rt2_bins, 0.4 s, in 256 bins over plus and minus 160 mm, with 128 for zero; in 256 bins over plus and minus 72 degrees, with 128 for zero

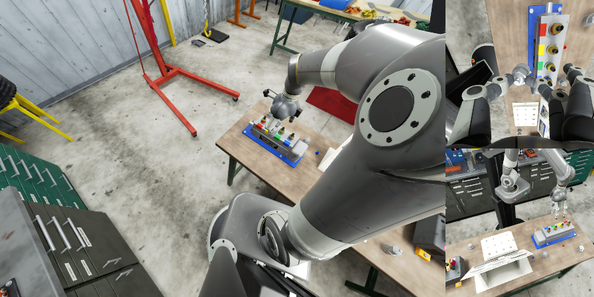R 481 104 271, 0 0 -100, 90 -44 0, 20, tips 0 -24 175, 30 94 176, 0 19 176, -30 94 176. Base. Camera 2 180 819, 46 17 -87, 35 -94 0

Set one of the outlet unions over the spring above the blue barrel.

0 153 91 139 128 128 175 247 128 128 128 128 128 128 128 128 128 128 128 128 128 128 128
